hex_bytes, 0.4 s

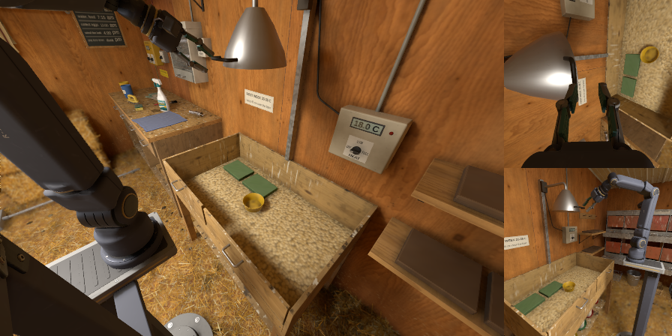R -137 57 607, 69 58 44, -44 81 -38, 36. Camera 814, 0 59 81, 100 0 0

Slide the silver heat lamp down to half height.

8106E398F8008008009FF
